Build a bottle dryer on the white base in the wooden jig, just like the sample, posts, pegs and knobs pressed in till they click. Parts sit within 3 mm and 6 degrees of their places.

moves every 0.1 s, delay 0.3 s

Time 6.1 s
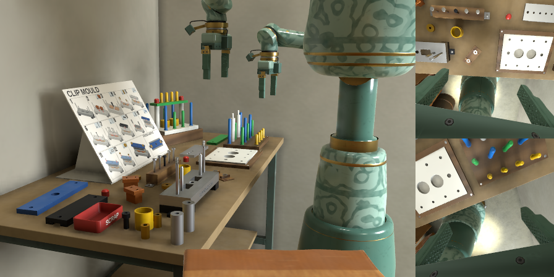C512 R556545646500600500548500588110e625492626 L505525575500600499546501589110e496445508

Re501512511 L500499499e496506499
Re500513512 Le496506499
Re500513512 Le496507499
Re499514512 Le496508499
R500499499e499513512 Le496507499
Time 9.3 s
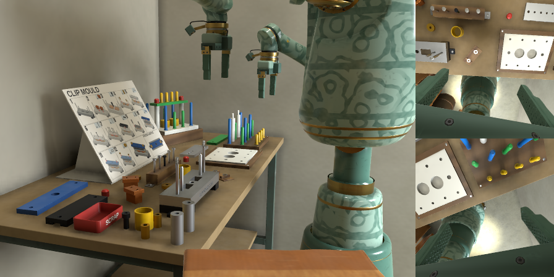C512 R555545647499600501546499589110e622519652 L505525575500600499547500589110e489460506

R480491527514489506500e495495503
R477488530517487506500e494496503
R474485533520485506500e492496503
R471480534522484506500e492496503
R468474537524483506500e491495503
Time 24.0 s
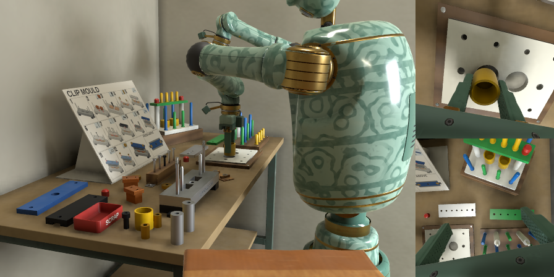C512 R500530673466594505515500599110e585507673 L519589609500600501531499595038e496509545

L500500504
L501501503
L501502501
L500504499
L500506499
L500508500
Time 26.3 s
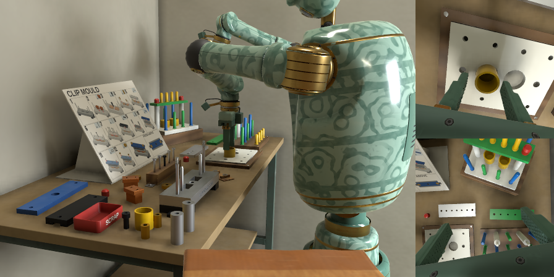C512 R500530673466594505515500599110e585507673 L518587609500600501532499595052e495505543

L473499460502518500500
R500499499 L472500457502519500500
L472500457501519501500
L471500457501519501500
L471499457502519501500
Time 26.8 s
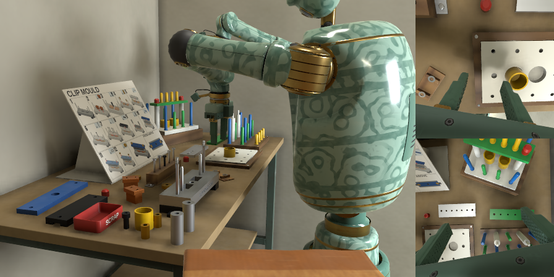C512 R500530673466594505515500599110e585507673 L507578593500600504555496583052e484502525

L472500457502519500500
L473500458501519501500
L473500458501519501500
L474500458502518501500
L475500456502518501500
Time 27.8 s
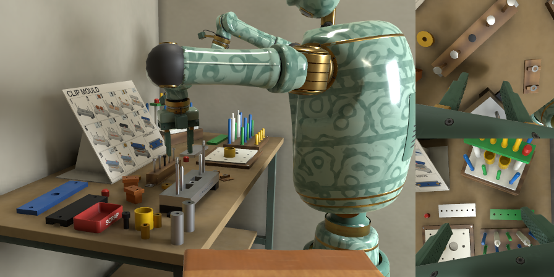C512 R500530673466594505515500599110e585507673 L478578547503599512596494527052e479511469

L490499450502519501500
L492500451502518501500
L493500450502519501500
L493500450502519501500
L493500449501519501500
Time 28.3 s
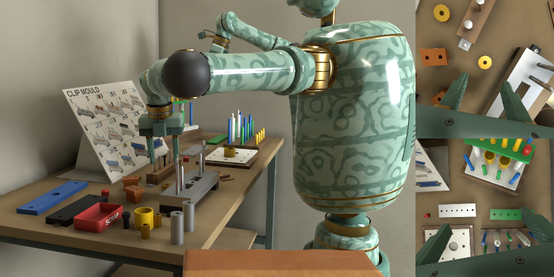C512 R500530673466594505515500599110e585507673 L470578521507599514600495492052e491514446

L492500449501519501500
L492500450502519500500
L492500450502519500500
L493500450501519501500
L493500451501518502500
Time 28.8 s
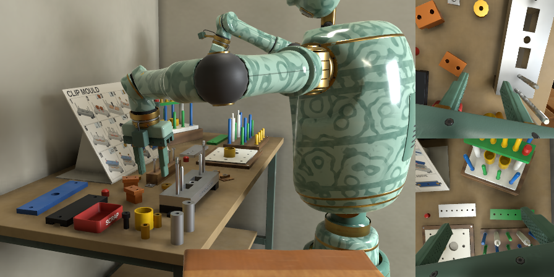C512 R500530673466594505515500599110e585507673 L466578494510598515591497458052e506515431

L493499453502518501500
L495503465501513501500
L498511482500507500500
L499512493
hold
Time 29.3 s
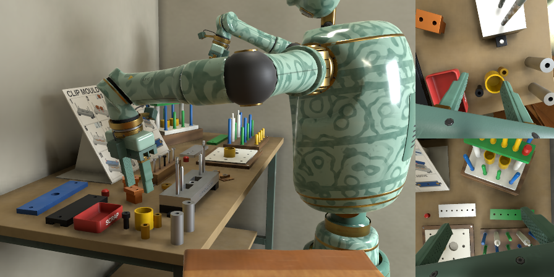C512 R500530673466594505515500599110e585507673 L462578468515598515571500430052e516514424

hold
hold
hold
hold
L501500501
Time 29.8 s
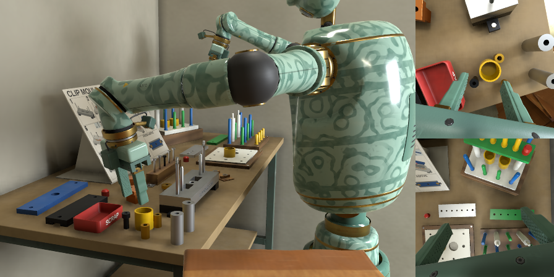C512 R500530673466594505515500599110e585507673 L461581463516598514567500426052e516514424

hold
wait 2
L505505500
L510512500500500501500
L511520501
L509525502
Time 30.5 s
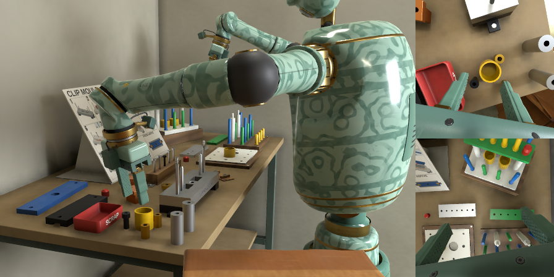C512 R500530673466594505515500599110e585507673 L462582463516598514567500426052e516514424

L505523503
L503518503
L502510502
hold
hold
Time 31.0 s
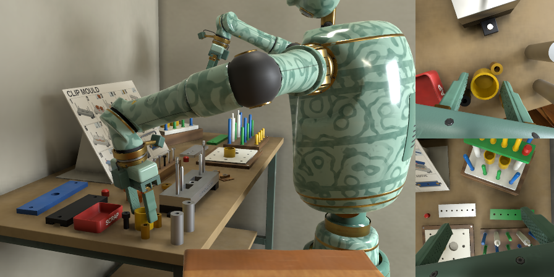C512 R500530673466594505515500599110e585507673 L466593464515598514567500426052e517515423

L500499499500500500460
L500499499500500500460
L500499500500500500460
L500499500500500500490
L501498500500500500490
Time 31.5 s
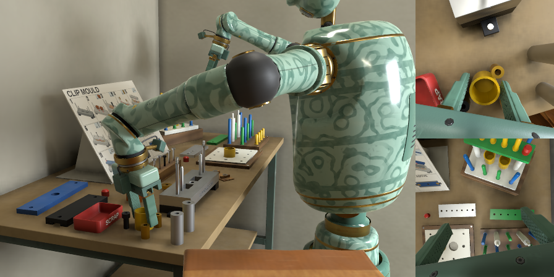C512 R500530673466594505515500599110e585507673 L466594464515598514567500426038e517515424

L501492500500500500490
L501482500
Re501500500 L501468500e508501496
L501457503
L502453511
L504456522500499499500
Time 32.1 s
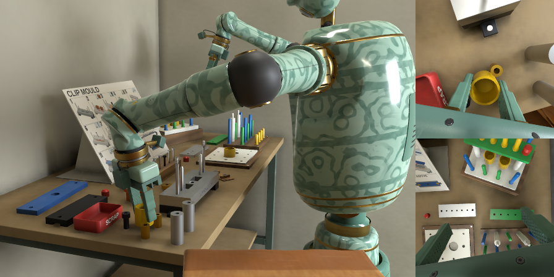C512 R500530673466594505515500599110e585507673 L466591464515598514567500426038e518514423

L506468536500497499500
L507481548500495499500
L508493553500495499500
L509499554501495500500
L509501554501495500500
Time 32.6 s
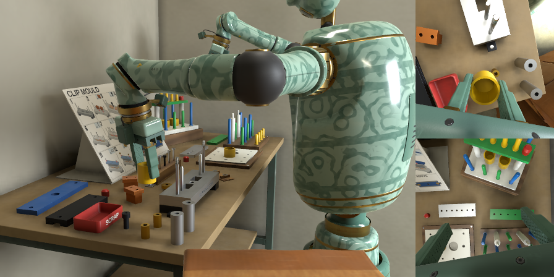C512 R500530673466594505515500599110e585507673 L467570471514598514568501427038e518514423

L509501554501495500500
L508501554501495500500e469498527
L508501554501495500500e468496532
L508501554500496500500
L508502553500496500500
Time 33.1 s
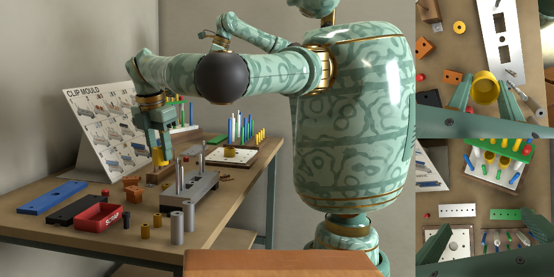C512 R500530673466594505515500599110e585507673 L472568502513598515575500434038e503514433

L509502554501495500500
L511502553501495500500
L513501552501495500500
L515501551501495500500
L518502551501495500500
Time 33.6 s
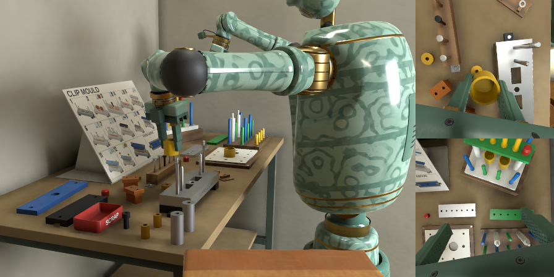C512 R500530673467594505515500599110e585507673 L476569531512598516581500441038e487513452

L522502551501495500500
L524502548501495501500
L526501547500495501500
L527501546500496500500
L528502547501496500500
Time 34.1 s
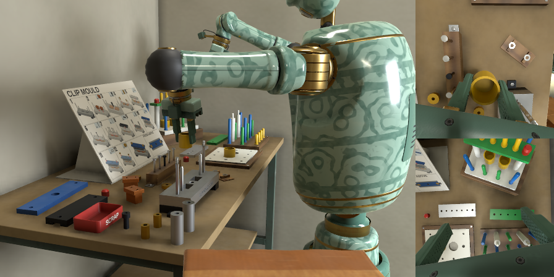C512 R500530673467594505515500599110e585507673 L483570556511598517585500448038e477513477

L528502547501495500500
L528501546501495500500
L528501546501495500500
L528501546501495500500
L528502546501495500500
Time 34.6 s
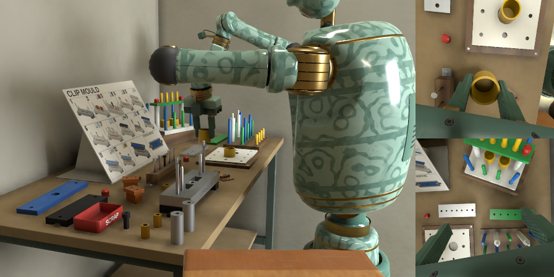C512 R500530673467594505515500599110e585507673 L499572584509598518590500456038e477512504

L528502546501495501500
L528504546501495501500
L526509544501495500500
L519522532501497500500
L511533520
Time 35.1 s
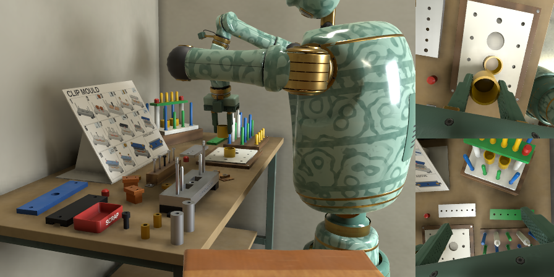C512 R500530673467594505515500599110e585507673 L513573606508598519593499464038e486511531

L504532509
L500524502
L500512500
hold
hold
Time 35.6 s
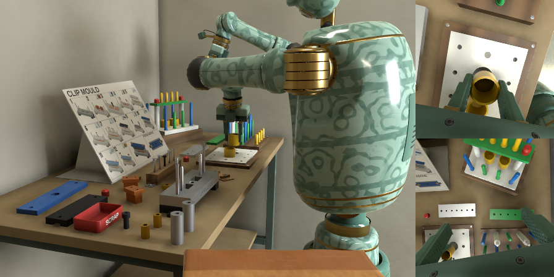C512 R500530673467594505515500599110e585507673 L523585624507598519595500469038e496520545

hold
hold
hold
L499500499
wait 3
L500502499
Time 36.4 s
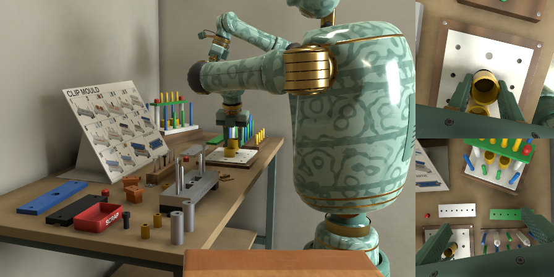C512 R500530673466594505515500599110e585507673 L523588624506598520595500469038e497522545

L500506498
L500508498
L500508499
L500508500
L500509499
L500506499
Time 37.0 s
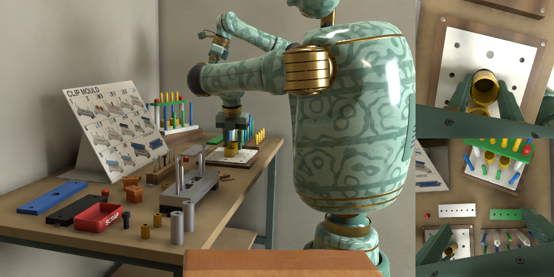C512 R500530673466594505515500599110e585507673 L523591623506598520595500469038e496523545

hold
hold
R506506499500500498460 L500500500500500500514
R514514498500499495460 L500498500
R523525497499499491460 L501491500e499491500
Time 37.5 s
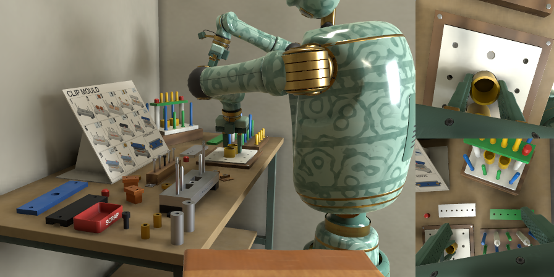C512 R500530673466594505515500599110e585507673 L523594623506598520595500469038e497525545

R531534496498500488461 L500482497
R536539495498500486500 L493476487499500500500
R537541495498499485500 L485473475498500501500
R534540495498499485500 L477475464497500501500
R528536496498500488500 L474479457496500501482
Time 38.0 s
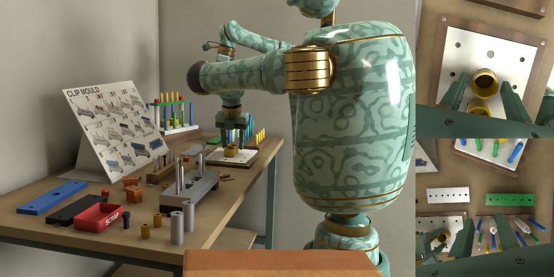C512 R511542672480598503514500599033e590509674 L522589622506598520595500469052e496522545

R517529497499500492500 L472481454495500501500
R507520498 L472482454495500501500
R502511499 L471482453495500501500
R501503500 L471482453495500501500
L472481453495500501500
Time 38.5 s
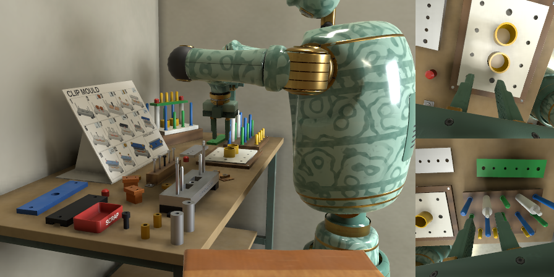C512 R525561670500600501513499599033e596515676 L509577602504599515595501469034e485512529

L472482453495500501500
L471482453495500501500
L471482453495500501500
L472482455495500501500
L475483458495500501500
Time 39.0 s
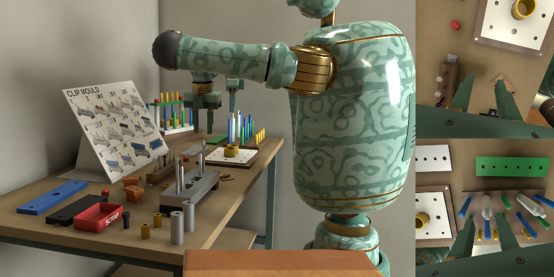C512 R525563670500600500513500599033e597516676 L494567577502600508595500469034e478503506

L481487467496500501500
L487491478497500501500
L492495489
hold
L500500499
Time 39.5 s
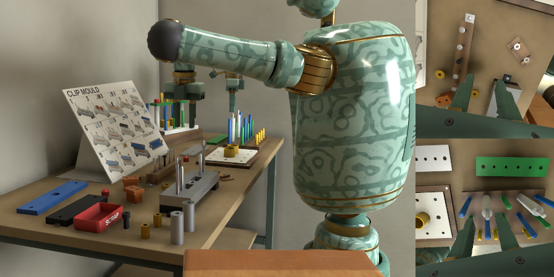C512 R525563670500600500513499599033e597516676 L481559557500600501595500469034e478498485

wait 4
R501500500
hold
hold
hold
R501506503
R501514505
R501523503
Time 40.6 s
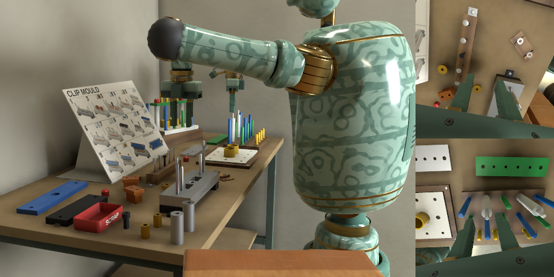C512 R525563670500600501513499599033e597516676 L480559555500600500595500469034e478498483

R501527501
R500526500
R500520500
R500511500
hold
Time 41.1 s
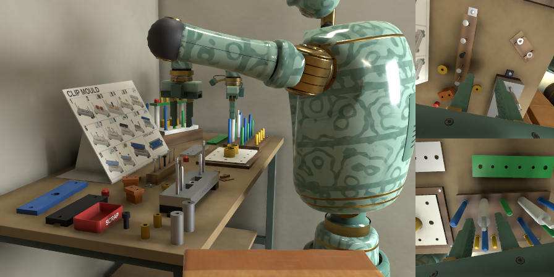C512 R525572672501600500513500599033e597520676 L480559555500600500595500469034e478498483

hold
R501499499500500501467
hold
hold
hold
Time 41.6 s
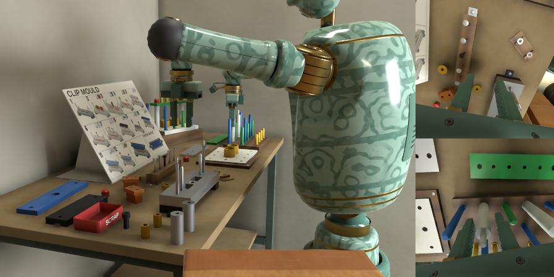C512 R525578672500600500513499599033e598523676 L480558555500600500595500469034e478498483

R500498500
R500491500
R500482500
R501469500
R501457499
R500450497
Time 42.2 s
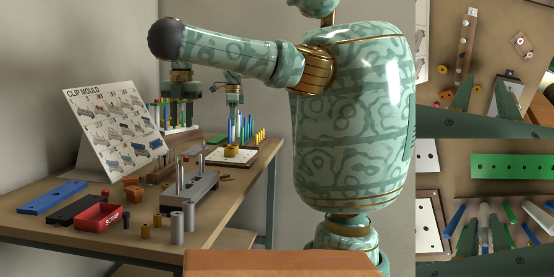C512 R525576672500600500513500599019e598523676 L480559555500600500595500469034e478498483

R499448492
R497457478499500499500
R496470464
R494488453
R494503449
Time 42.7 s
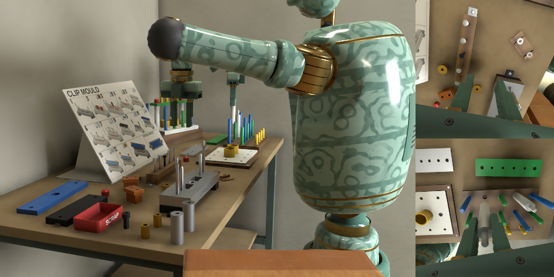C512 R525557671499600501513500599019e597512676 L480559555500600500595500469034e478498483

R494512448
R493515448
R493515447e473507491
R494515447
R494515448
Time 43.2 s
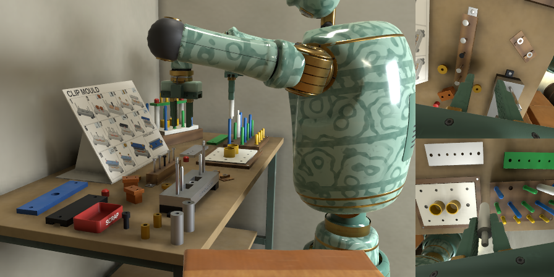C512 R522549647500600500514500599019e588506674 L480559555500600500595500469034e478498483

R494515448
R493515449
R493516450
R495523457
R496528467e479521483
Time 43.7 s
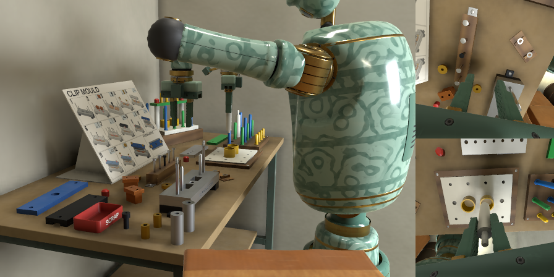C512 R518558619500600500513500599019e572508667 L480559555500600500595500469034e478498483

R498527481
R499521493
R500512499
hold
hold
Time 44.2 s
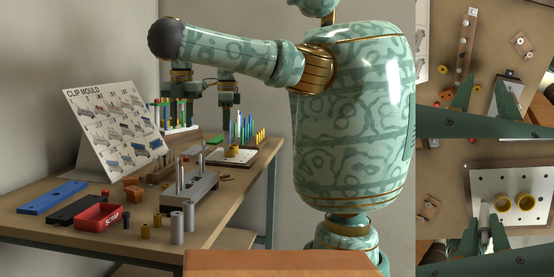C512 R515570600500600500513500599019e559515658 L480558555500600500595500469034e478497483

hold
R501502500
R501506500
R501507500
R500507500
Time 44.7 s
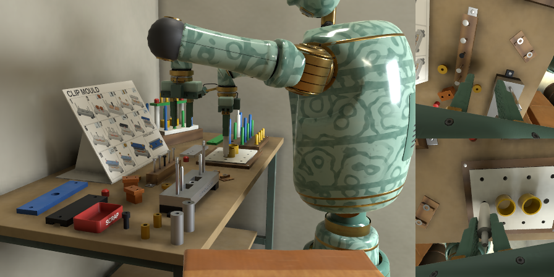C512 R515573599500600500513500599019e559518658 L480559555500600500595500469034e478497483

R500508500
R501509500
R501508500501500500500
R501508500
hold
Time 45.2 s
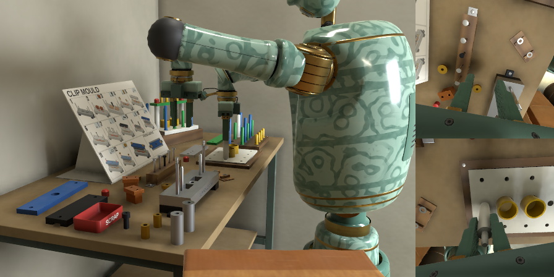C512 R515577599500600499513501599019e559520658 L480559555500600500595500469034e478497483

hold
hold
R501505500
R501503500500500500513
R501502501
hold
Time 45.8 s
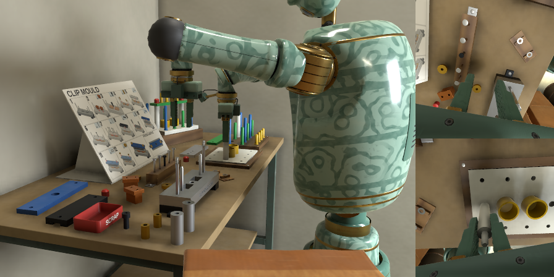C512 R515578599500600500513500599019e559521657 L480559555500600500595500469034e478497483

hold
R501498499
R500491499
R500481500
R501467501
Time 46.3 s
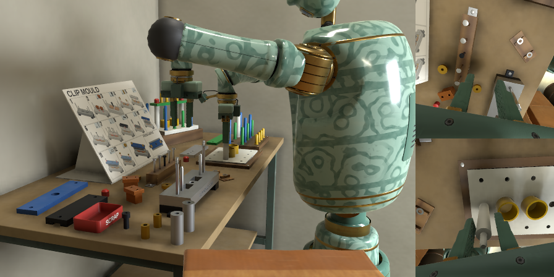C512 R516579599500600500513500599032e559521657 L480558555500600500595500469034e478497483

R502460505e503474504
R504467522e515482513
R507481541
R510492552
R511497554
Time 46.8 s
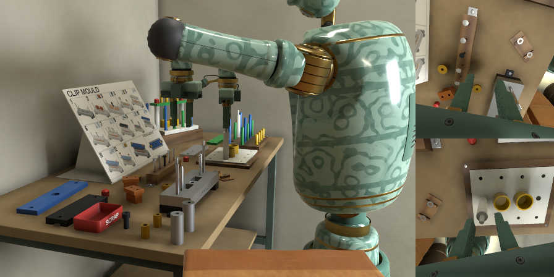C512 R516565601499600500513500599032e560512658 L480559555500600500595500469034e478497483

R510499554
R509499555
R510499554
R510499554e532507511
R510499554e530507509
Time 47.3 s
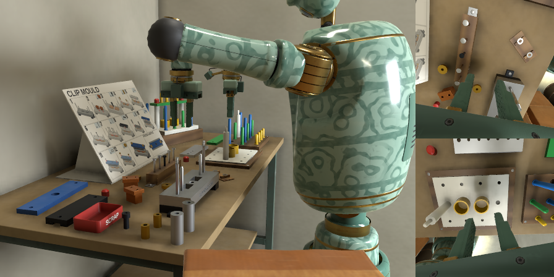C512 R521561629500600500513500599032e578511670 L480559555500600500595500469034e478498483

R510499554e527505507
R510499554e523504505
R510498553501501500500
R510498553
R510499553
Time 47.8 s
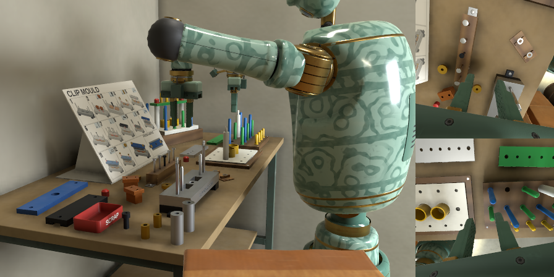C512 R526561658500600499513501599032e595514676 L480559555500600500595500469034e478498483

R509499551
R508499547
R506502533
R503505518
R501504507
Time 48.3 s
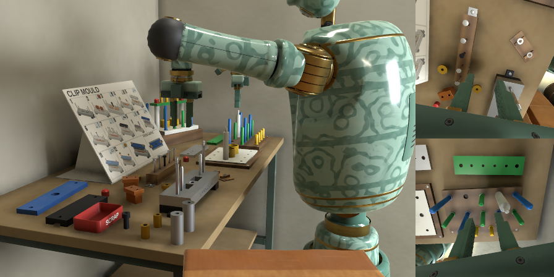C512 R531560686500600500514500599032e602516677 L480559555500600500595500469034e478497483

R500501502
R500500500
hold
hold
hold
R500507499
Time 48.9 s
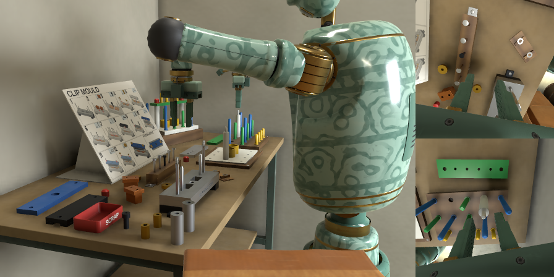C512 R532562694500600500514500599032e603517677 L480559555500600500595500469034e478497483

R500516499
R500525500
R500529500
R500526499
R500520499
R501511500
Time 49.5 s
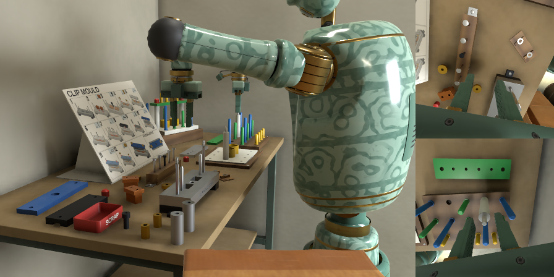C512 R532569693500600500514500599032e603519677 L480559555500600500595500469034e478497483

R501503500
hold
R500499499500500500468
hold
hold
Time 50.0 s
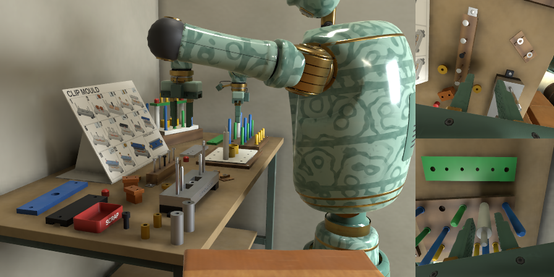C512 R532578693500600500514500599032e603523676 L480559555500600500595500469034e478497483

hold
R501498500
R501492500
R500483500
R500470499
R500461497
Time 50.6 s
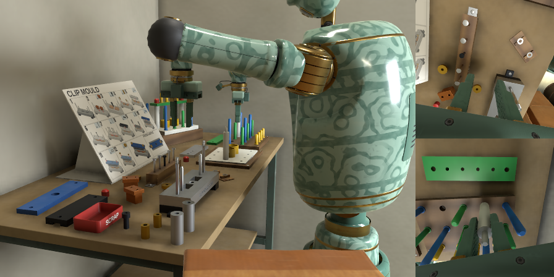C512 R532577693500600500514500599019e603523676 L480559555500600500595500469034e478497483

R500456491
R499456482
R498467468
R496481457
R496494451
